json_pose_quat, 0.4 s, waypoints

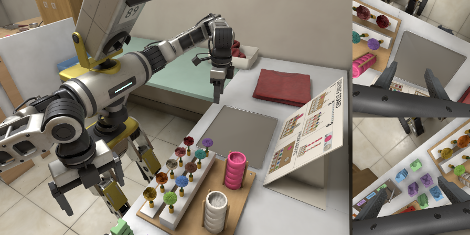R 310 -290 1048, 0 0 -100, 30 95 0, 110. L 337 243 1040, 1 -1 -100, -27 96 -1, 60. Base. Camera 655 -426 1489, -49 63 -60, 81 59 -4
{"right": {"position": [0.310, -0.290, 1.048], "rotation": [0.001, 0.151, 0.988, 0.002], "gripper": 0.110}, "left": {"position": [0.337, 0.243, 1.040], "rotation": [0.004, -0.137, 0.991, -0.005], "gripper": 0.060}, "base": [0.000, 0.000, 0.000]}

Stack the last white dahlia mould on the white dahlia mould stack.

{"right": {"position": [0.309, -0.290, 1.048]}, "left": {"position": [0.311, 0.288, 1.046], "rotation": [0.003, -0.149, 0.989, 0.000], "gripper": 0.100}}
